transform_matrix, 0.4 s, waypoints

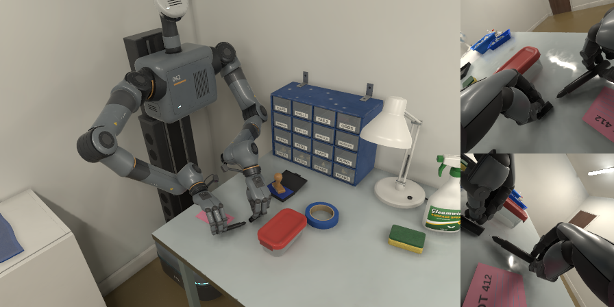R 493 -257 34, 46 -19 -87, 84 -23 50, 8, tips 17 33 123, 24 58 125, 6 59 124, -13 53 121. L 535 -127 28, -3 -12 -99, -95 31 -1, 0, tips 16 -47 118, 24 -53 124, 6 -49 121, -14 -43 56. Camera 1168 -798 850, -63 58 -52, 72 69 -10
right matrix: 0.292 0.837 0.462 0.493 0.955 -0.227 -0.193 -0.257 -0.056 0.498 -0.866 0.034; gripper: 0.008; thumb: 0.017 0.033 0.123; index: 0.024 0.058 0.125; middle: 0.006 0.059 0.124; ring: -0.013 0.053 0.121
left matrix: -0.310 -0.950 -0.030 0.535 -0.943 0.312 -0.121 -0.127 0.124 -0.009 -0.992 0.028; gripper: 0.000; thumb: 0.016 -0.047 0.118; index: 0.024 -0.053 0.124; middle: 0.006 -0.049 0.121; ring: -0.014 -0.043 0.056

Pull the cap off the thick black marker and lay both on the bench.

right matrix: 0.293 0.836 0.463 0.493 0.954 -0.226 -0.195 -0.257 -0.058 0.499 -0.864 0.034; gripper: 0.000; thumb: 0.024 0.074 0.101; index: 0.023 0.033 0.111; middle: 0.006 0.042 0.115
left matrix: -0.308 -0.951 -0.034 0.535 -0.943 0.310 -0.118 -0.127 0.123 -0.004 -0.992 0.028; thumb: 0.016 -0.040 0.122; index: 0.024 -0.053 0.125; middle: 0.006 -0.051 0.125; ring: -0.013 -0.040 0.066
